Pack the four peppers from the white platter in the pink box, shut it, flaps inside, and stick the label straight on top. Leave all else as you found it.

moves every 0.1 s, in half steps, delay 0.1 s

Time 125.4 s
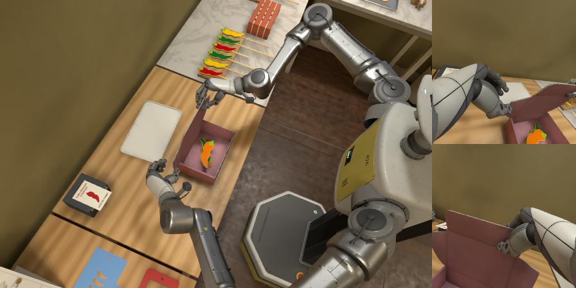C561 R510727412439575474421447532000t517539635i525556636m507554635r489552631e618684482 L485733351530557576593500463030t515473634i525426636m506427635r489425631e540683230

R509516496524500562500m500501500e512610491
R508520498524500562500e506600482
R506522498524500562500e500590477
R504524499524500562500t501508498m500498499e493580473
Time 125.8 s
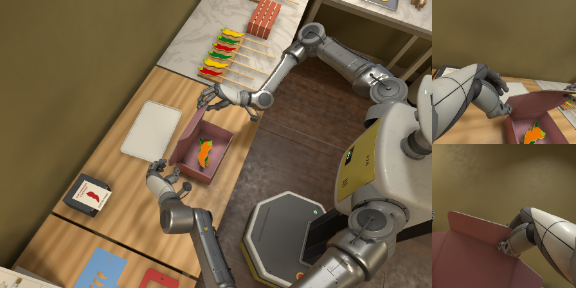C561 R510728412413547485450415520000t517540634i526557637m507555635r489552631e620703479 L485733351530557576593500463030t515473634i525426636m506427635r489425631e540683230

R502526499524498562500e483570467
R500526500524498562500e473560461
R498526501523498558500e466552457
R498526501522498552500e464546456
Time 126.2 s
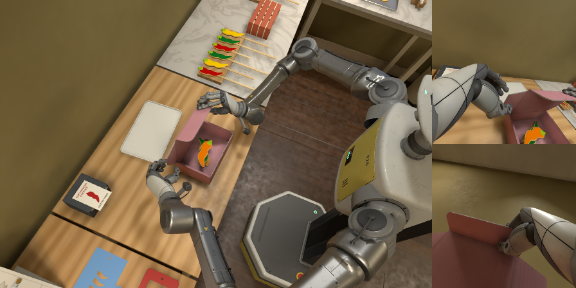C561 R510730412401509490490401504000t517541634i526557637m507555636r489554632e616715473 L484733351530557576593500463030t515473634i525426636m506427635r489425631e540683230

R500518500512498532500t500503499i499496498m500498499e474528470
R502504499499500498500t500499500i500499500m500499500r500499500
R506492498488500468500i499500500m500499500r500499499
R508486498481500451500t500499500i500501500m500500499r500500499
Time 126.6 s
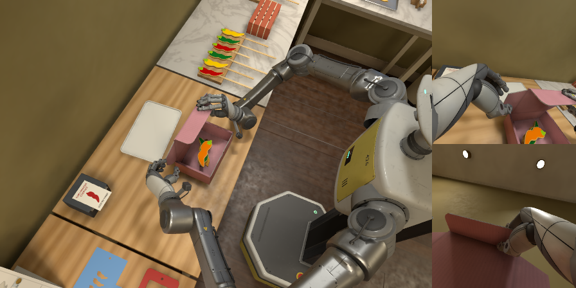C561 R510731412401505490494400502001t517540634i526558637m507557636r489555633e615716472 L484733351530557576593500463030t515473634i525426636m506427635r489425631e540683230

R508484498478500446500t500499500i500501500m500501499e529462534
R506484498477500444500t500498500i500502500r500501500e523454531
R504482499477500444500t499495500i500507500m500504500r500504500e515448527
R504482499478500446500t499491500i500513498m500509500r500508499e508444523
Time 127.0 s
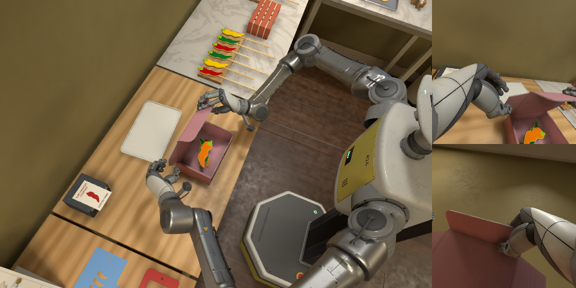C561 R510729412410541486457412518005t516538634i525559637m507558635r489556632e620707478 L484733351530557576593500463030t515473634i525426636m506427635r489425631e540683230

R513476501481500457500t498490500i499513498m500512500r500513500e510444522
R533466506490500476500t498490500i500512499m500513500r500515500e521450524
R551454514497500490500t499493500m500510500e536454526
R563446519499500498500t499497500i500503500r500507500e549456529
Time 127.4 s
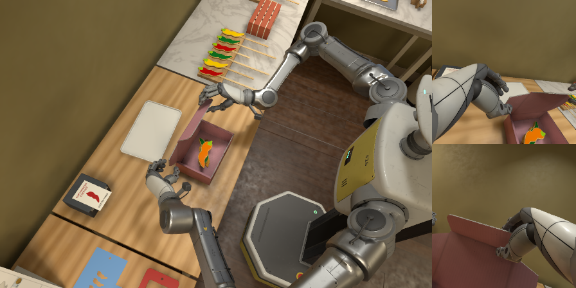C561 R516724413421558481439424524031t514526635i525574635m507573635r489572631e625696483 L484733351530557576593500463030t515473634i525426636m506427635r489425631e540683230

R564442523497500495500t500501500i500499500m499501500r500502500e552452526
R555450527490502486500i500499500r500501500e555440527
R531466541482504470500t500502500m500499500e547424521
R503492565473506451500e541412516
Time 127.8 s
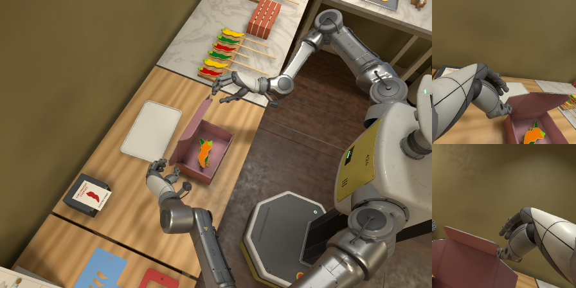C561 R527715419427565478432433530031t515527635i525574635m506574635r489574631e636684489 L485733351530557576593500463030t515473634i525426636m506427635r489425631e540683230

R483520587464504441500e540412512
R479538601454498442500
R479550603446492450500
R485556595440486466500
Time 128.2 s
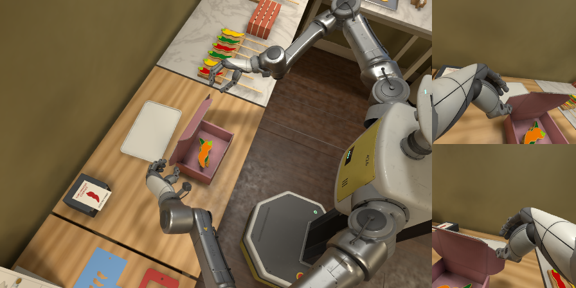C561 R524722436457578454412476542030t515527635i525574635m507574635r489574631e643670490 L484733351530557576593500463030t515473634i525426636m506427635r489425631e540683230

R490558573439486481500
R492556541447488493500
R493540512463492499500
R498522499
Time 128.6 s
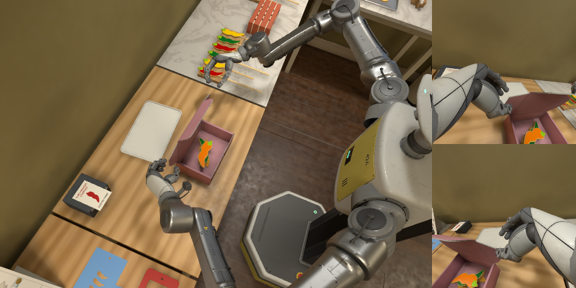C561 R522732445469558425407500538030t515527635i525574635m507574635r489574631e644678491 L484733351530557576593500463030t515473634i525426636m506427635r489425631e540683230

R501504498496500501500
hold
hold
R496508486502502499500 L487502514500508500500
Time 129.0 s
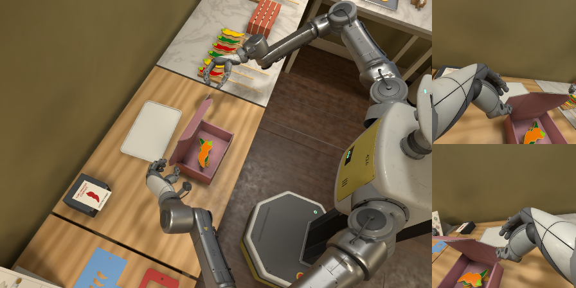C561 R522733445469557424407500538030t515527635i525574635m507574635r489574631e644680491 L485733351530557576593500463030t515473634i525426636m506427635r489425631e540683230

R491518473500506500500 L471504524500512500500
R485526467500508500500 L477506531501508502500
R485528467501508502500 L502518532
R488522462 L522532536498500501500
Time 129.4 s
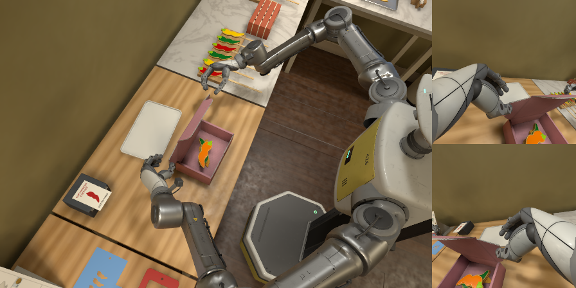C561 R519738439466557425409500542030t515527635i525574635m507574635r489574631e642688490 L481735357534557574591500458030t515473634i525426636m506427635r489425631e534676240

R488520460 L524534537
R487520466 L523532542e497580519
R489520474t501503500i500498500m500498500r500498500 L521530540t500497500i500504500m500502500r500502500
R494514485t501506500i500495500m500495500r500495500 L515518527t501494500i500507500m500505500r500505500
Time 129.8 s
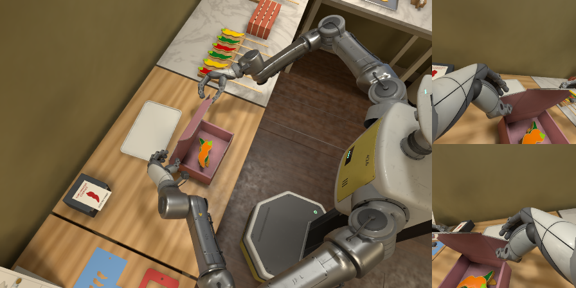C561 R516742432465557426409499542029t515528635i525573635m507573635r489574631e638695488 L485742365534558574591500458029t515472634i525427636m506427635r489426631e533692242

Rt501506500i500495500r500495500 Lm500505500r500505500
Rt501505500i500495500m500495500r500495500 Lt501495500i500507499m500505500r500505500
Rt501505500i500494500m500495500r500495500 Lt501495500i500507499m500505500r500505500
Rt501505500i500494500m500495500r500495500 Lt501495500i500506500m500505500r500505500
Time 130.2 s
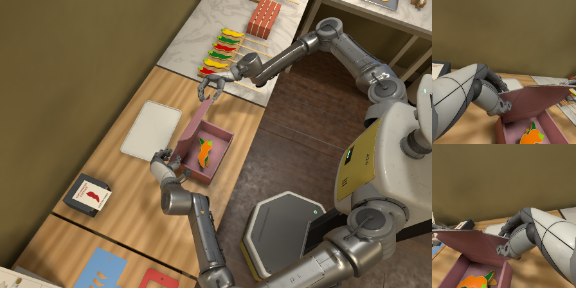C561 R516743431465557426409499542016t516535635i525567636m507567635r489568631e638697488 L486743366534558574591500458014t516465634i525436635m506434635r489432631e534695242

R502498499t501505500i500494500m500495500r500495500 Lt501495500i500505500m500505500r500505500
Rt501505500i500494500m500495500r500495500 Lt501495500i500505500m500505500r500505500
Rt501505500i500494500m500495500r500495500 Lt501496500i500506500m500505500r500505500
Rt501503500i500494500m500495500r500495500 Lt501495500i500503500m500505500r500505500
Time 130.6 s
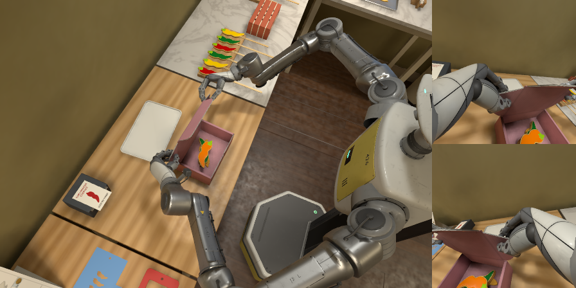C561 R516743431465557426409499542003t517540635i525559636m507561635r489561632e638697488 L486743367534558574591500458002t517460635i525442636m506440636r489439631e534695242

R501498498500502500500t500499500m500495500r500495500 Lt500497500i500500499m500505500r500505500
R503498495500512500500t500503499i499497499m500500499r500494500 L507500502500490500500t500496498i499504498m500500499r500507500
R506500492500524500500t501507498r500494500 L511500501500476500500t500496498
R510500489500536500500m500501499r500498499e514558490 L516500500500462500500t500495498r500501499
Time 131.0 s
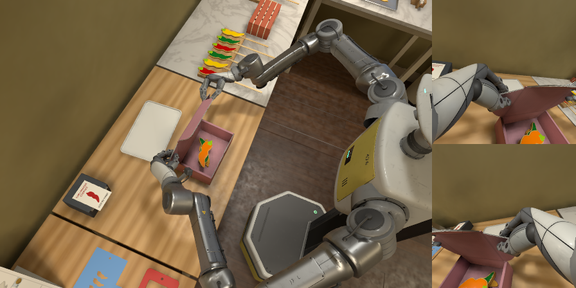C561 R516743431459557429413500550001t517540635i525556636m507558635r489556632e640701487 L486743367529558576593500465000t517459634i525443635m506442635r489444632e537704241

R511500487500548500500i500498499m500499500r500497499e506566484 L518498497500450500500i500502500r500502499
R514500482500558500500e493574475 L520500499502442499500t500495499
R517500479498562501500r500496498e479578466 L523500500502436501500
R519500477498564501500r500495498e460578457 L527500501502434501500t500496499
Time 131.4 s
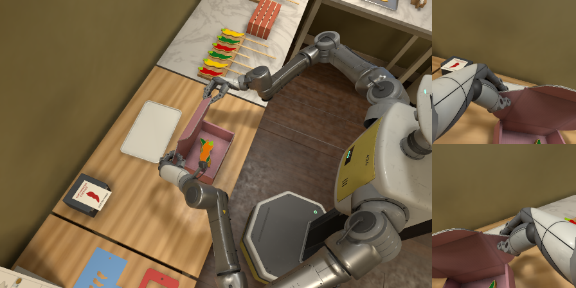C561 R517743430436557449437500578000t517541635i525556635m507558635r488559633e640714483 L488743366498558581600501502001t517459635i525444636m506441635r489441633e547730244

R516500473501564502500i499499500 L530500503502434501500r500505498
R515500471501560502500e437596425 L531500507502440499500r500506497e528578590
R515500469498554501500e440594419 L531500508502448499500e519558588
R513500470498540501500e450574426 L532500510502460499500e513540575
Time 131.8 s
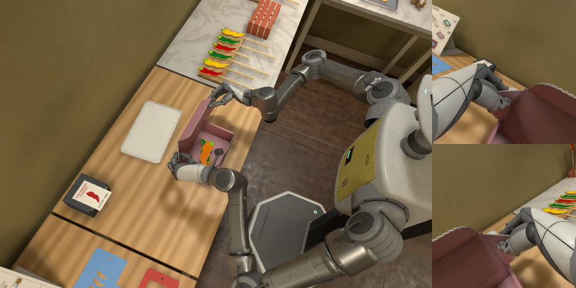C561 R520743427421557475470499595000t517541635i525557636m507558635r488559633e632726475 L492743366468558575592501538001t517459635i525444636m506441635r488441633e553744256

R513500470500528500500e461556438 L532500510502472499500
R512502468e478550446 L532500512
R509502465500506500500e491550449 L535500516
R509502463501502502500t500504499i500496499r501496498e498548451 L536502518501498502500t500497499i499504498r500502499
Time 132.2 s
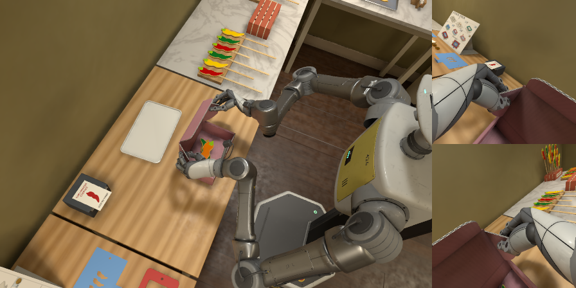C561 R522743421419557489486499599000t517543634i525560637m507558635r488555632e625742460 L498743368456557569585501553001t517458634i526440637m506441635r489445631e556751268

R508504461502500506500e497538457 L536504520503500503500t500497499
R515512461504498507500e508540461 L539510517504502507500t500498499
R520518460504498509500t500504499i498489496r500501500e520546460 L542516512504502509500i498510497
R527526462505496511500e533542467 L546526502505502511500
